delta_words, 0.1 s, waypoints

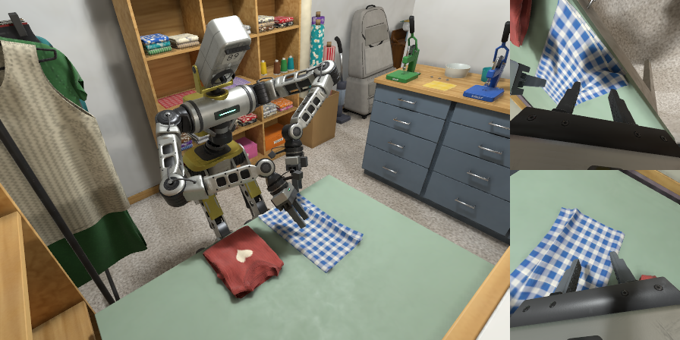R 110 666 661, 55 71 -44, -27 -34 -90, 54. L 115 676 842, 6 88 -47, 32 43 85, 52. Base. Camera 1523, -4 57 82, 100 7 0

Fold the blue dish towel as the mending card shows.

R right 23 near 3 tipaway 3 cw 7 tipright 2 close 3 L right 2 down 1 near 7 tipaway 3 cw 5 tipright 4 B500500500
